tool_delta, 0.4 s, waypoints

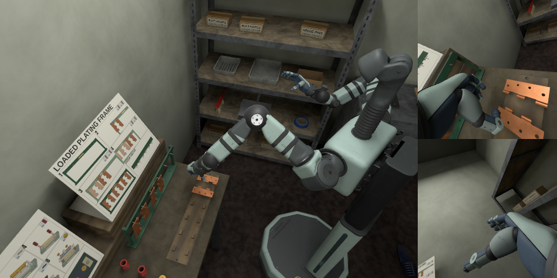R 388 768 1116, -92 -17 -35, -27 -37 89, 81, tips 13 -10 103, 18 89 104, 3 90 105, -11 90 102. L -54 1018 726, 10 99 -4, 68 -10 -73, 32, tips 13 -8 91, 13 -70 92, 5 -36 62, -8 -34 55. Base. Camera 1103, 0 73 69, 100 1 0

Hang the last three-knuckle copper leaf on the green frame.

R500500500500500500500 L536501526499491587501t500501501i500500500m500500500r500500500 B500500500
